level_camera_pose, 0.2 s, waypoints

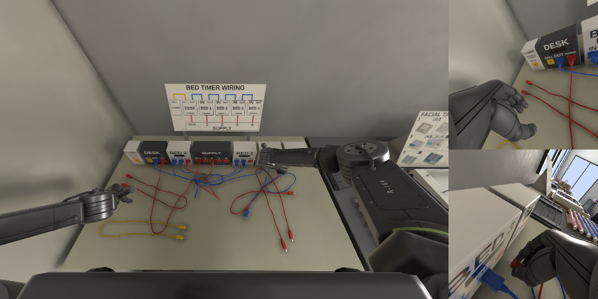R 272 658 427, -1 96 28, 100 0 4, 8, tips 14 28 104, 19 48 106, 3 48 105, -10 43 102, -23 43 91. L -379 572 230, 10 99 10, 71 0 -71, 28, tips 13 -19 104, 17 -60 105, 3 -59 105, -11 -60 102, -23 -62 91. Base. Head 0 50. Camera 705, 0 77 64, 100 0 0
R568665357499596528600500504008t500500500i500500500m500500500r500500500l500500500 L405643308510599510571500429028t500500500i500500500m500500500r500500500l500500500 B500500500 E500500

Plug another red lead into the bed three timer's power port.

R568665360499596530600500504000t501528486i498482492m501491496r501496498l500501500 L405643308510599510571500429027m500500499
